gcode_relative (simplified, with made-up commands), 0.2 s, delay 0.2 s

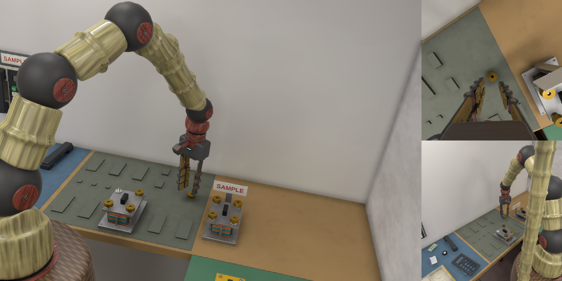R 641 -67 53, -2 0 -100, -10 -100 0, 35. Base. Camera -430 -691 883, 78 41 -47, 52 -85 12

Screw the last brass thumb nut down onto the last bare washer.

G91 G1 X2.4 Y-0.4 Z-0.2 A0.0 B-0.3 C0.8 S35.1
